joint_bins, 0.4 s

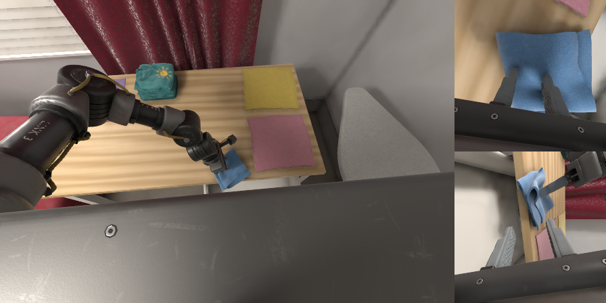R joints -48 3 -30 107 16 7 -105, 213 -84 905, 89 22 -41, 39 13 91, 46. L joints 68 5 -124 94 -33 -25 89, 386 -22 877, 7 -34 -94, -98 -18 -1, 36. Torso joints 944. Base. Camera 109 -5 1616, 40 -4 -91, -9 -100 0

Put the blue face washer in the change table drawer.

128 128 128 128 128 128 128 107 130 122 123 126 129 142 99 84 128 128 128 128
